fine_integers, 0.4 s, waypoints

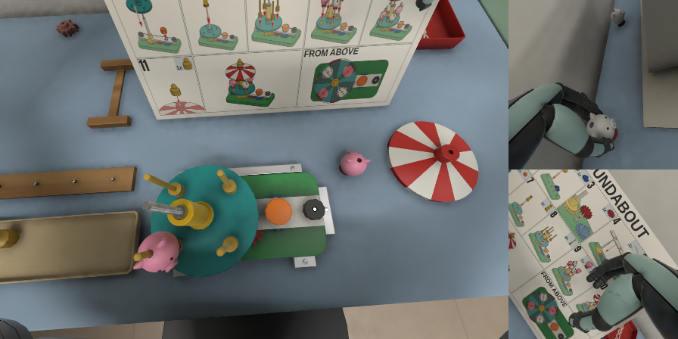R 523 -140 181, 0 0 -100, 95 31 0, 47, tips 13 10 105, 20 69 106, 6 69 106. L 708 211 43, 0 0 -100, -73 69 0, 28, tips 13 -17 105, 20 -57 106, 5 -57 106. Base. Head 1 46. Camera 298 2 288, 29 1 -96, 1 -100 -1
52323,-13982,18092,-18460,-25384,-28,4658,1306,961,10472,2039,6852,10554,579,6905,10565,70830,21127,4277,-12441,28831,-34,2773,1262,-1694,10468,2021,-5743,10583,532,-5712,10568,0,0,0,166,8032

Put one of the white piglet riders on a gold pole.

52246,-13994,18131,-18458,-25381,-26,4700,1312,967,10473,2038,6869,10555,576,6910,10561,65804,21052,10204,-12445,28837,-29,1310,1344,-2648,10297,1920,-5146,10466,526,-5134,10381,6,-4,0,169,8026
